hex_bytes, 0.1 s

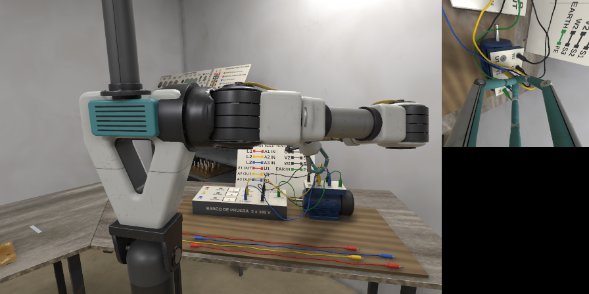R 405 346 1065, 41 79 45, 55 -61 57, 0, tips 0 -3 197, 5 1 201, -5 2 200. Base. Camera 1461, -1 21 98, 100 3 0

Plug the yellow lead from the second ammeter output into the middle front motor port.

7F87EF805800800800AED800800800800800800800800800800800800
